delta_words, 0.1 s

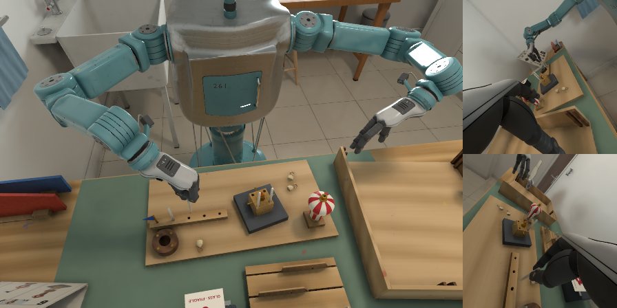R -107 541 335, 5 100 -2, 93 -5 -36, 0, tips 15 39 125, 16 55 126, 6 44 69. L 362 535 496, -23 97 -12, 84 26 47, 96, tips 15 12 123, 21 -106 124, 4 -106 125. Base. Camera 668, -1 76 65, 100 1 0

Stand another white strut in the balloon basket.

R right 44 up 18 away 12 tipaway 0t501507498i501493498m500500498 L right 0 B500500500
